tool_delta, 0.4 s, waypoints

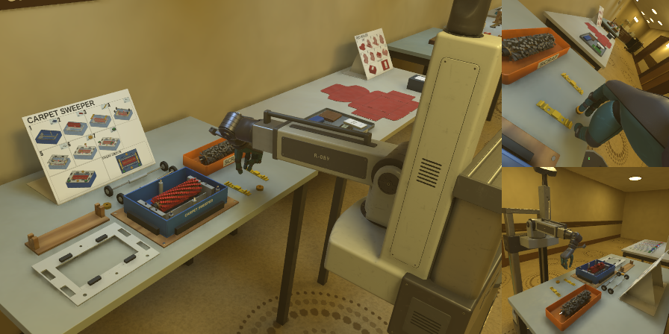R 40 811 1483, -2 100 0, 60 1 80, 22, tips 16 28 121, 24 65 123, 6 65 122, -9 31 78, -18 32 69. Base. Camera 912, 4 48 88, 100 -8 0

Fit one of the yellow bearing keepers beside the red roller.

R492517560499499504503t499500501i500502501m500503501r500500500l500500502 B500500500
